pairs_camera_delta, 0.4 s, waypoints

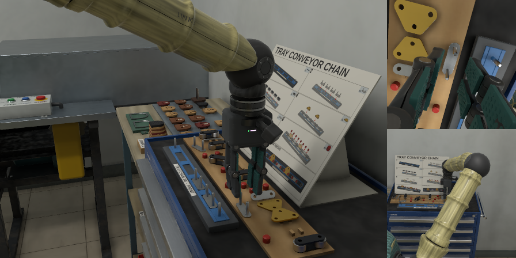R 99 103 772, 1 94 35, -97 9 -21, 30. Camera 1400, -1 -94 -35

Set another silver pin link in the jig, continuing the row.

position x=+1 y=+14 z=+5 grip=-10
